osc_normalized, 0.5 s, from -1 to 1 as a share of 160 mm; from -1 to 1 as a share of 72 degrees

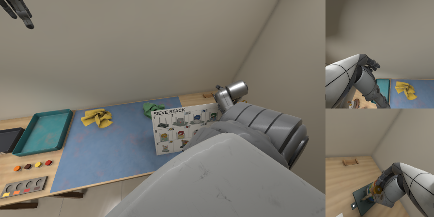R 191 -710 185, 0 0 -100, -2 -100 0, 25, tips 15 30 134, 25 70 135, 7 71 136, -12 66 131. L 692 -61 670, 0 0 -100, -100 0 0, 104, tips 9 10 133, 25 -112 135, 6 -113 135, -11 -113 131. Base. Head -43 52. Camera 110 -55 783, 45 -43 -79, -69 -73 0

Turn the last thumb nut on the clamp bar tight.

[-0.010, -0.008, -0.017, 0.001, -0.001, 0.198, 0.42, 0.000, -0.012, -0.005, 0.000, 0.020, 0.000, 0.000, 0.015, 0.000, 0.000, 0.050, 0.000, 0.002, 0.001, -0.001, 0.000, 0.000, 0.000, -1.00, 0.000, 0.000, 0.000, 0.000, 0.000, 0.000, 0.000, 0.000, 0.000, 0.000, 0.000, 0.000, 0.000, 0.000, 0.000, 0.000, 0.000]
